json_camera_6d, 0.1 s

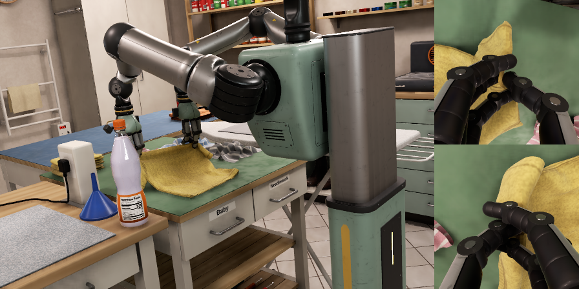R -96 -11 1689, 10 97 24, 54 15 -83, 0, tips 0 10 139, 23 -15 139, 0 22 152, -23 -14 138. L -285 43 1547, 10 97 23, -80 -6 59, 0, tips 0 4 144, 23 1 144, 0 -13 148, -23 5 144. Base. Camera 1347, -10 -97 -24
{"right": {"position": [-0.096, -0.011, 1.689], "rotation": [0.834, -0.209, 0.510, 0.543, 0.151, -0.826], "gripper": 0.000, "thumb": [0.000, 0.010, 0.139], "index": [0.023, -0.015, 0.139], "middle": [0.000, 0.022, 0.152], "ring": [-0.023, -0.014, 0.138]}, "left": {"position": [-0.285, 0.043, 1.547], "rotation": [-0.588, 0.249, -0.770, -0.802, -0.058, 0.594], "gripper": 0.000, "thumb": [0.000, 0.004, 0.144], "index": [0.023, 0.001, 0.144], "middle": [0.000, -0.013, 0.148], "ring": [-0.023, 0.005, 0.144]}, "base": [0.000, 0.000, 0.000]}

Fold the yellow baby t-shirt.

{"right": {"position": [-0.096, -0.009, 1.689], "rotation": [0.834, -0.209, 0.511, 0.543, 0.151, -0.826], "gripper": 0.000, "thumb": [0.000, 0.026, 0.126], "index": [0.023, -0.015, 0.139], "middle": [0.000, -0.016, 0.136], "ring": [-0.023, -0.013, 0.138]}, "left": {"position": [-0.284, 0.045, 1.547], "rotation": [-0.587, 0.249, -0.770, -0.803, -0.059, 0.593], "gripper": 0.000, "thumb": [0.000, -0.006, 0.139], "index": [0.023, 0.001, 0.144], "middle": [0.000, 0.000, 0.144], "ring": [-0.023, 0.006, 0.144]}, "base": [0.000, 0.000, 0.000]}
